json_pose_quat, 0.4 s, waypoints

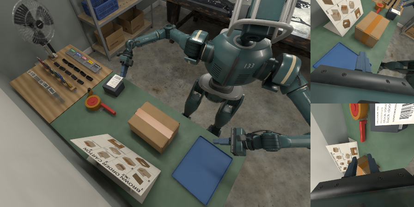R 270 -608 1052, 80 12 -59, -58 -9 -81, 31. L 452 66 1111, 16 -75 -64, -98 -22 1, 0. Base. Camera 777 -61 1830, -45 -27 -85, -47 88 -3
{"right": {"position": [0.270, -0.608, 1.052], "rotation": [0.343, -0.677, 0.581, -0.295], "gripper": 0.031}, "left": {"position": [0.452, 0.066, 1.111], "rotation": [0.268, 0.708, -0.565, 0.328], "gripper": 0.000}, "base": [0.000, 0.000, 0.000]}

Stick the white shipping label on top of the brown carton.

{"right": {"rotation": [0.342, -0.678, 0.580, -0.295]}, "base": [-0.001, -0.018, -0.037]}
